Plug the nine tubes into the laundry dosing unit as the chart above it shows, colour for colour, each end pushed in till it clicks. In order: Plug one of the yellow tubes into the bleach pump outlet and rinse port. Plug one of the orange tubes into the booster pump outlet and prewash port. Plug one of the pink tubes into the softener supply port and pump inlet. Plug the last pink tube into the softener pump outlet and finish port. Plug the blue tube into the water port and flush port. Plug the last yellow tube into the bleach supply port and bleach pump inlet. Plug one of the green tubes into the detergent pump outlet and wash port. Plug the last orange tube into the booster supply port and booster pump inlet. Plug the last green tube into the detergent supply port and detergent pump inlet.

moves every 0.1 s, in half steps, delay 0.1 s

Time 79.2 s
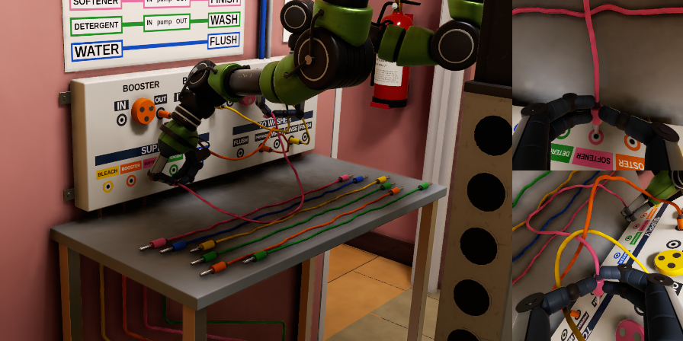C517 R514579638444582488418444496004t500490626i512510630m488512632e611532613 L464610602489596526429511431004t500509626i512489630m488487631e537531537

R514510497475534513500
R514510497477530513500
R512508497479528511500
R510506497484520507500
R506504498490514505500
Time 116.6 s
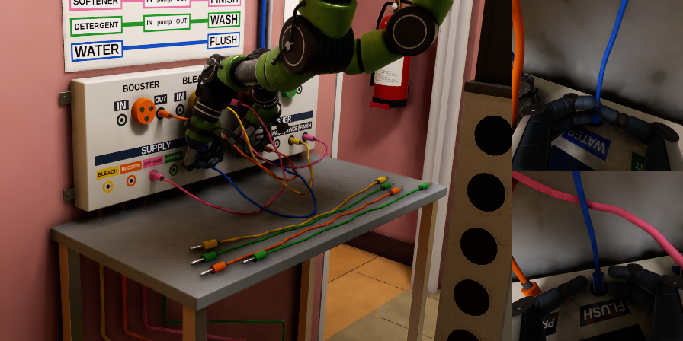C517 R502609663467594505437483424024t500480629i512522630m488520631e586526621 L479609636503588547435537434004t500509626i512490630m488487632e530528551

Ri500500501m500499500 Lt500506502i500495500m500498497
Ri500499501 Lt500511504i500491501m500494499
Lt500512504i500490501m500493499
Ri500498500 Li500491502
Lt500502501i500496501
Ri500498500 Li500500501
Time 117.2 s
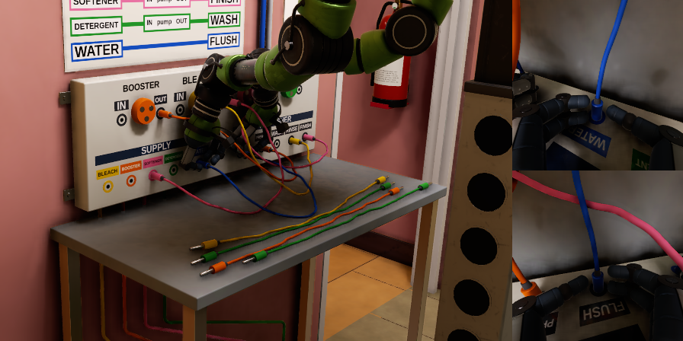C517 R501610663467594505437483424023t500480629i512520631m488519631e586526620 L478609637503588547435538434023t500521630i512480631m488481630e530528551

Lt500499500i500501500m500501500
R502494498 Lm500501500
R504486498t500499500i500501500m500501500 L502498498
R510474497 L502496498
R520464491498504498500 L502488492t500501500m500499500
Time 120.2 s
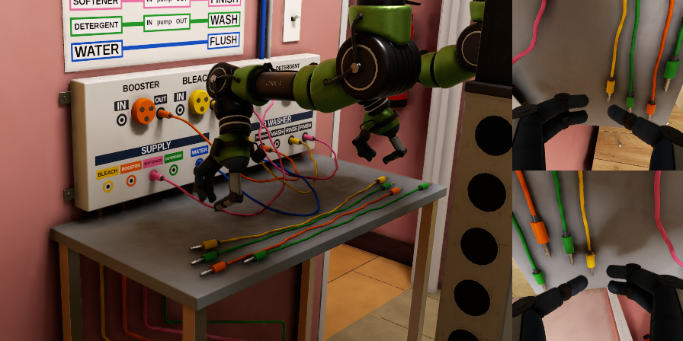C517 R586615673510594531421488560024t500479630i512520631m488520631e621532607 L486610563469595494560515421024t500521630i512480631m488480630e550532522

R508520500500514500500 L499546486494468500500
R504508500 L500532490496478500500
L500518494498488500500
hold
L500502498500498500500
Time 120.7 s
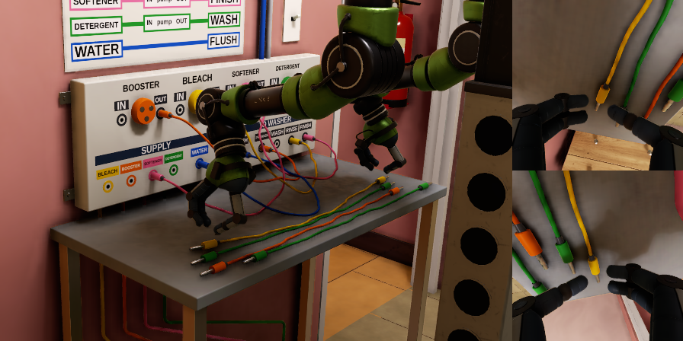C517 R587619674513594531426488567024t500479630i512520631m488520631e619532608 L485619561471594485574512434024t500521630i512480631m488480630e547532526

hold
hold
hold
R500506498500494500500 L504502500500506500500
R498512496500490500500 L506506500500514500500
R498522494500486500500 L508514500500524500500
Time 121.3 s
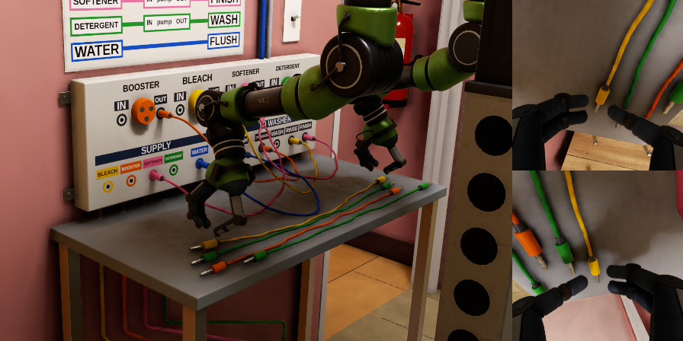C517 R586620674511594531424488564024t500479630i512520631m488520631e619532608 L486620561470594486571512431024t500521630i512480631m488480630e547532525

R498528494500486502500 L510522500500530500500
R498532496500490502500 L508530500500526500500
R498530498 L506532500500516500500
R500522498 L504528500500508500500
R500516500 L502522500
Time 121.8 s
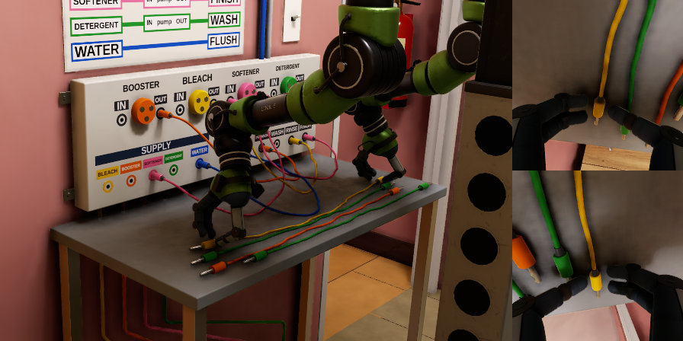C517 R586626673509594531420488559024t500479629i512520631m488520631e618532609 L487626561469594490560512421024t500521630i512480631m488480630e547532525

hold
hold
Rt500503502i500495500m500494500 Lt500496501i500505500m500505500
hold
Rt500503502i500495500 Li500505500m500505500
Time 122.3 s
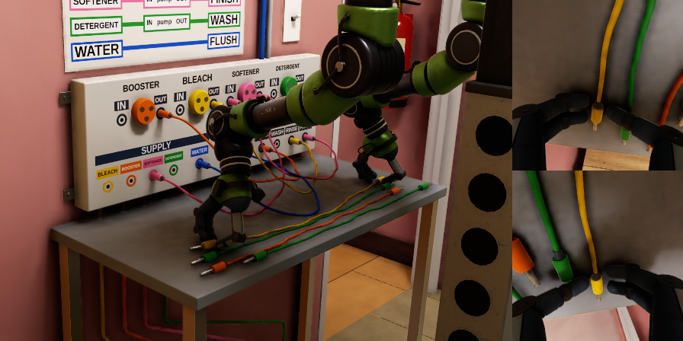C517 R586627673509595531420488559016t500483628i512516631m488516631e618532610 L487627561469595490560512421016t500517628i512483630m488483630e546532525

Rt500503501i500495500m500494499 Lt500497501i500505500m500505500
Rt500504501i500495500m500494500 Lt500497501i500505500m500505500
Rt500504501i500495500m500495500 Lt500497501i500505500m500505500
Rt500498501i500495500m500500499 Lt500502501i500504501m500499500
Rt500503498i500497498m500496497 Lt500497499i500502499m500504498
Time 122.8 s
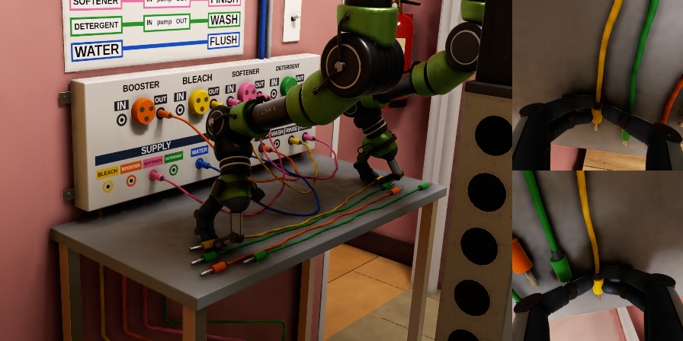C517 R586627673509594531420488559008t500487629i512511631m488512632e618532610 L487627561469594491560512421008t500514629i512489630m488488631e546532525

Rt500513491i500490494m500488493 Lt500487492i500509495m500511494
Rt500521484i500484490m500481489 Lt500480484i500515490m500518489
R502498496502500500500t500522483i500483489m500479487 L502500498t500479482i500517489m500520487
R502490496504500502500t500519485 L504494498t500481485
R498476494506498504500t500519486 L504480500t500482487
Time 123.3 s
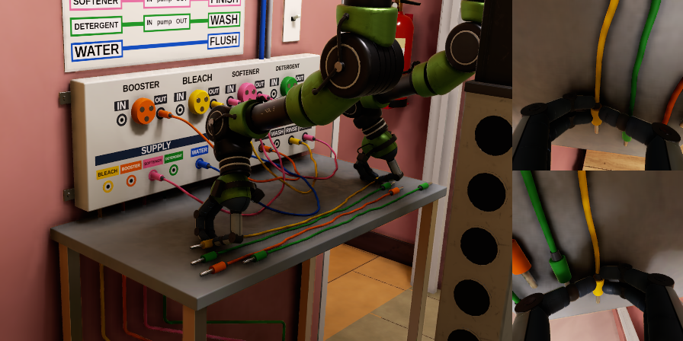C517 R586627673509594532420487559004t500490625i512511630m488512631e619532609 L487627561469595491560512421004t500510625i512489629m488488631e547532525

R492458492508496506500t500516489i500484491m500481488 L506464502t500485490i500515491m500518489
R483442483508492506500t500513492i500487493m500484490 L502450504500504500500t500488493i500512493m500515491
R467428476508486508500 L498442506500510500500
R448420467508478508500 L490440507500518500500
R432418461508470508500t500514491i500486492 L480440509500526500500
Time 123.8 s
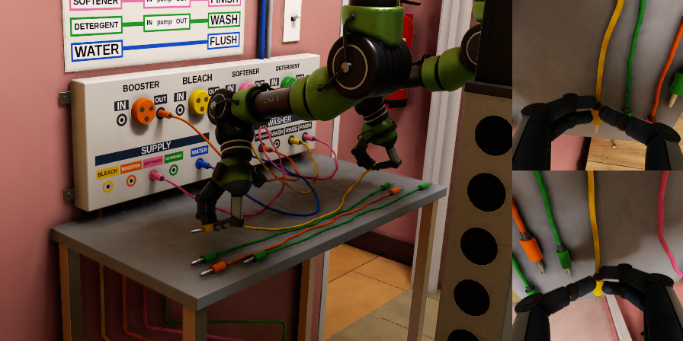C517 R580613669501593538417479551004t500490626i512510630m488512631e626531603 L486616563468595492555512418004t500510625i512489630m488488631e549532522

R422418458507464510500t500516489i500485490m500482488 L474442509500530500500
R418418456505462510500t500518487i500483489m500480487 L468442508500534500500
R414422454505462512500t500519486i500482488m500479486 L468442508498536500500
R410430450505460512500 L466444508498538500500
R409442445505460512500 L463450510498538500500
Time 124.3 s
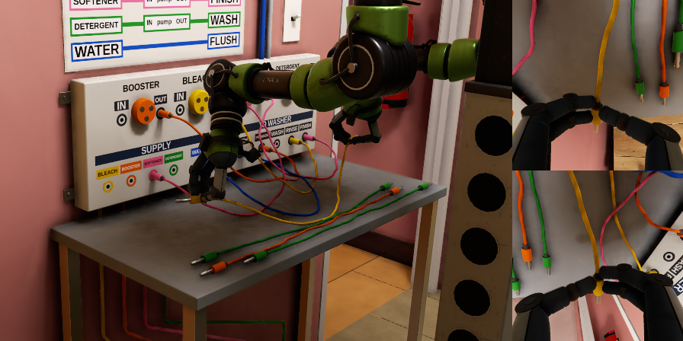C517 R560596659482590540408470524004t500490626i512510630m488512632e631531604 L479603565468595500532511406004t500510625i512489630m488488631e551532521

R403454441503460510500 L457458512500538500500
R399462439504462508500 L451470516500536500500
R397466437502460506500 L447484517500536500500
R397466435502460506500t500518487i500484489m500480487 L443496519500536500500
R397468435502460508500t500515490i500486491m500483489 L439500521500538500500
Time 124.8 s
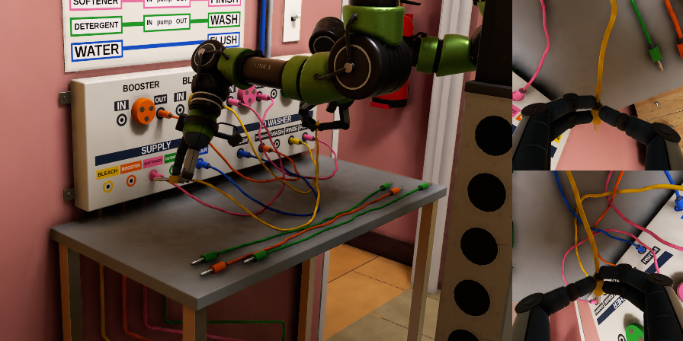C517 R537586646465587534407465494004t500490626i512510630m488512632e625532609 L468597569470595510503511401004t500510625i512489630m488488631e548532524

R399468435504462506500t500513492i500488492m500484490 L439502521498538500500
R399468435504462504500 L439502521498538500500
R399466435504462500500 L441504521500536500500
R397466435502460496500 L441504521500536500500
R395466435502460492500 L445506521500536500500
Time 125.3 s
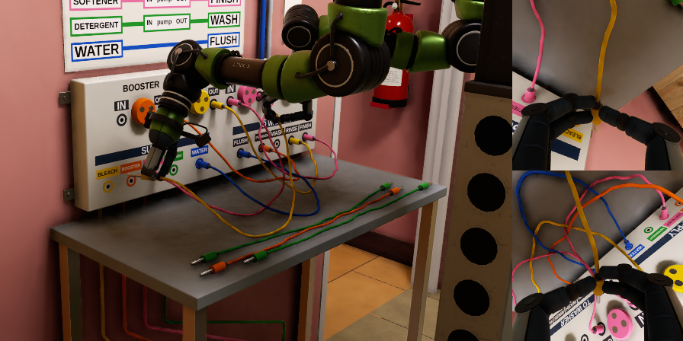C517 R513579631455586524413464466004t500490626i512510630m488512632e609532610 L454598574475595517474510404004t500510625i512489630m488488631e541532530

R395466435504460492500 L453512518500538500500t500487492i500513492m500516490
R397466437504462492500 L465518514500538500500t500488493i500512493m500515491
R399468439506462492500 L477524511500538500500t500487492i500513492m500516490
R406476447506462490500 L485528511500536500500
R416488464507460486500 L490532509500536500500m500515491
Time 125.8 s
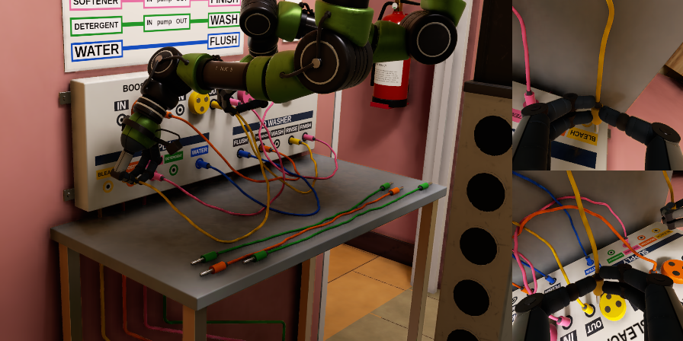C517 R489573617455588514425472440004t500490626i512510630m488512632e587527607 L446603578482596523448510416004t500510625i512490630m488488631e536531533

R431502485507462482500 L492532510500534500500
R446514503505466478500 L492528510500532500500
R463520514505474476500t500515490i500486491m500483489 L492522508500526500500
R477516515503480476500t500517487i500484489m500481487 L496514506500518500500
R489508511501488480500t500517488 L500508502500510500500
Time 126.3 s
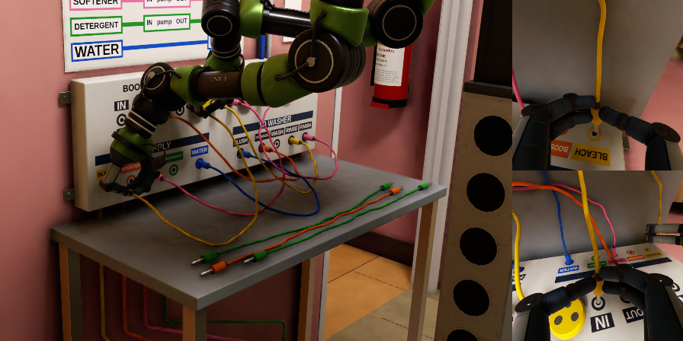C517 R477576616468594508439486422004t500490626i512510630m488512632e570519606 L444609580489596526430511430004t500510625i512489630m488488631e534531534

R498502506t500514491i500487492m500484490
Rt500513492i500488492
hold
hold
hold
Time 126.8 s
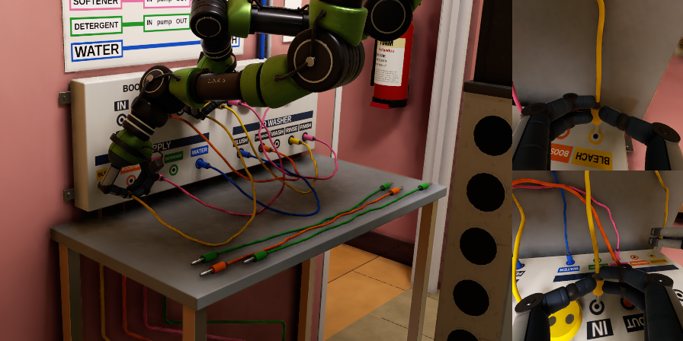C517 R477576617473596508440489421004t500490626i512510630m488512632e567517606 L444610580489596526428511431004t500510625i512489630m488488631e534531534

hold
hold
L504496502
hold
hold
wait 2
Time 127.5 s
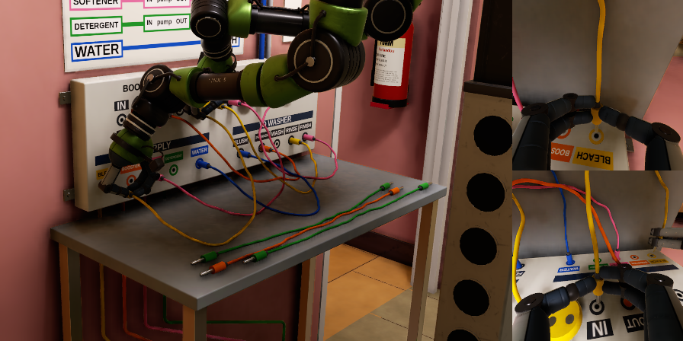C517 R476576617473596508440489421004t500490626i512510630m488512632e568517606 L444610580489596526429511431004t500510625i512489630m488488631e534531534

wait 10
R502498502 L502498502
R500500504 L500498504498500498500
R498500508 L498498506
R496500510498502498500 L496498508496498498500
R491500514 L491498512
R487498515 L485496515
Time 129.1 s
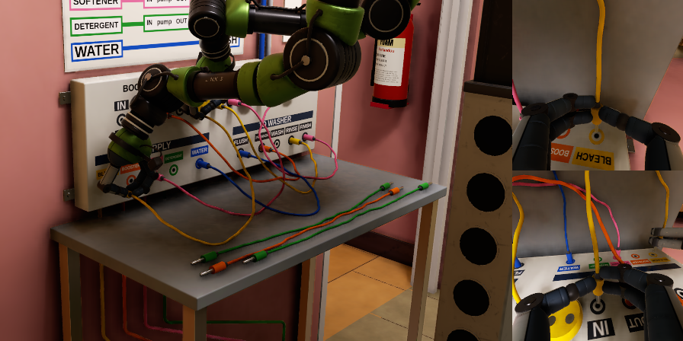C517 R475577618474596507440489421004t500490626i512510630m488512632e566516606 L443610582490596525429510430004t500510625i512489630m488488631e531531536

R485498517 L483498515
R485498517 L483496517
R485498517 L483496517
R483498517 L483496519
R481496521500502500500t500514491i500487491 L483496521
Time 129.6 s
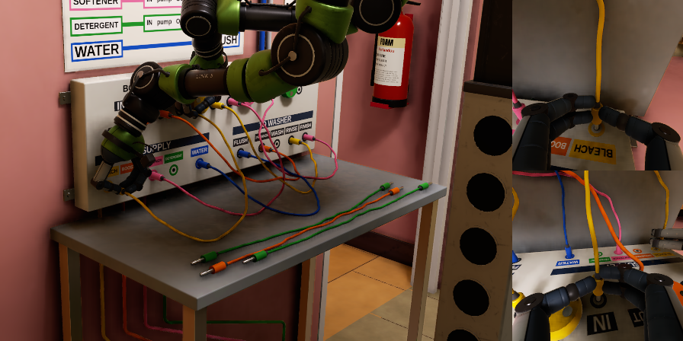C517 R472577622474596507439489421004t500490626i512510630m488512632e562513608 L439610585490597524429510430004t500510625i512489630m488488631e526530539

R477494527500504500500t500516489i500485490m500482488 L477492527t500486491i500514491m500517489
R473494529500504500500t500518487i500483489m500480487 L474494531t500484489i500516490m500519488
R470492533500506502500t500519486i500482488m500479486 L472490535t500482486i500518488m500520486
R466492536500506502500 L468488540
R464490536500506502500 L462486546
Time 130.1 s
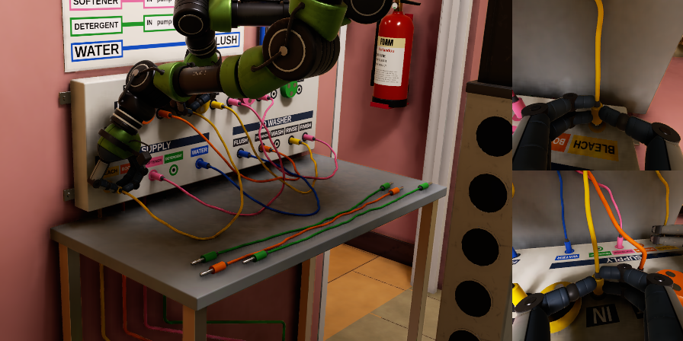C517 R468576625475597508437490423004t500490626i512510630m488512632e556509609 L436610587491597524430511430004t500510625i512489631m488488631e522528542

R466488534 L466486546
R466488534500504504500 L472486539
R473492527 L481488527
R481494517 L487492517
R490498509 L494494508
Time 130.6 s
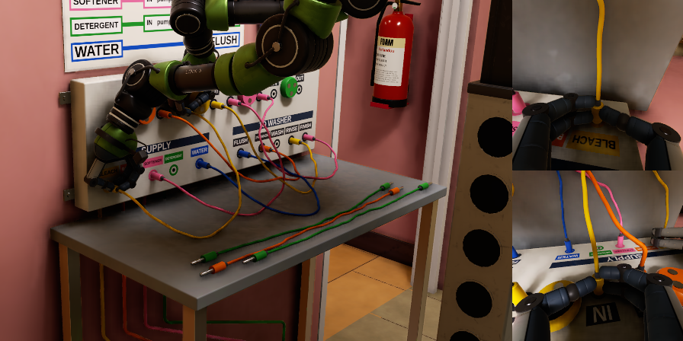C517 R468576625476597508436490424004t500490626i512510630m488512632e555508609 L435610588491597524430511430004t500510625i512490631m488488631e520527544

R496500504 L500496502
R498500506 L500496502
hold
L500496506
hold
